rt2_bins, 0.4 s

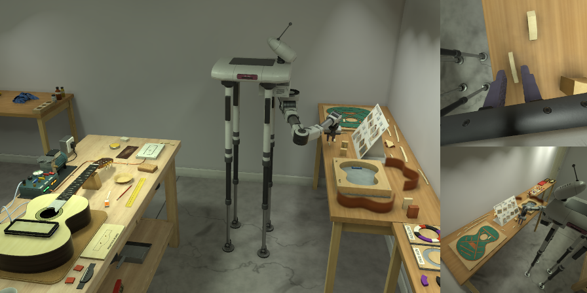R 542 39 46, -5 40 -91, 99 12 -1, 24. Base. Camera 349 -2731 1256, -19 88 -43, 98 21 -1

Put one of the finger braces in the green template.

0 126 135 111 129 127 127 200 128 128 128
